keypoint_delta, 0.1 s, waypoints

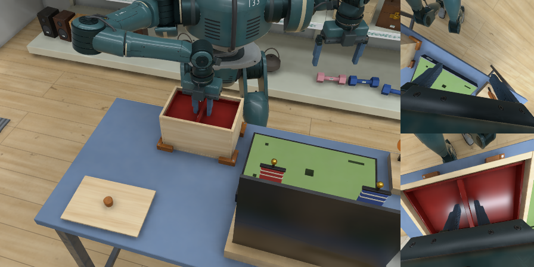R -5 776 815, 0 100 0, 96 0 -29, 32. L 391 644 884, 0 100 0, 100 0 5, 110. Base. Camera 1666, -1 74 68, 100 2 0

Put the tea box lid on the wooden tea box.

R500480501500500498500500498 L499500500 B500500500
